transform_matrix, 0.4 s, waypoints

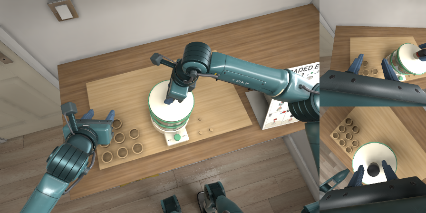R 538 39 1127, 12 23 -97, 88 -48 0, 52. L 517 263 1157, 69 -22 -69, -31 -95 -1, 54. Base. Camera 293 134 1682, 35 -8 -93, -28 -96 -2
right matrix: 0.467 0.876 0.123 0.538 0.845 -0.483 0.230 0.039 0.260 -0.004 -0.965 1.127; gripper: 0.052
left matrix: 0.658 -0.308 0.687 0.517 -0.217 -0.951 -0.218 0.263 0.721 -0.005 -0.693 1.157; gripper: 0.054
base: 0.000 0.000 0.000

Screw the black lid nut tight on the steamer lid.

right matrix: 0.145 0.989 -0.006 0.536 0.989 -0.145 0.001 0.033 0.000 -0.007 -1.000 1.125
left matrix: 0.658 -0.308 0.687 0.517 -0.217 -0.951 -0.219 0.263 0.721 -0.005 -0.693 1.157
